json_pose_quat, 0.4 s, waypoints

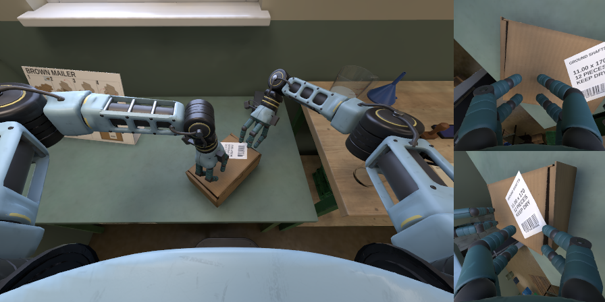R 472 -83 125, -56 43 -71, 46 -55 -70, 39, tips 18 -28 131, 19 27 131, -19 28 131, -19 -28 131. L 357 40 126, -8 -9 -99, 84 -54 -2, 22, tips 18 19 131, 19 -19 131, -19 -19 131, -19 19 132. Base. Head 0 57. Camera 125 -1 608, 54 0 -84, 0 -100 0
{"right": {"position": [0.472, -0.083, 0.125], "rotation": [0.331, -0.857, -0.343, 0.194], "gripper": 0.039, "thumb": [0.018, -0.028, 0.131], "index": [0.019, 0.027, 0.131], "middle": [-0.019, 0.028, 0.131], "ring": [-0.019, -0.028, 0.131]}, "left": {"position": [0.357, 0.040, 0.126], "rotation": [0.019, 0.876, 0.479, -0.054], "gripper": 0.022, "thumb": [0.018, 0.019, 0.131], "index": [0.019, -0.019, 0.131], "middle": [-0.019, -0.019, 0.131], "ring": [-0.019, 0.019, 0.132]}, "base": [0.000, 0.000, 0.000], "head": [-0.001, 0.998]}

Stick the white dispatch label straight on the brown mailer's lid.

{"right": {"position": [0.472, -0.083, 0.132], "rotation": [0.332, -0.856, -0.344, 0.196], "gripper": 0.024, "index": [0.019, 0.022, 0.130], "middle": [-0.019, 0.027, 0.131], "ring": [-0.019, -0.027, 0.131]}, "left": {"gripper": 0.023, "thumb": [0.019, 0.020, 0.131], "index": [0.019, -0.020, 0.132]}, "head": [0.000, 0.998]}
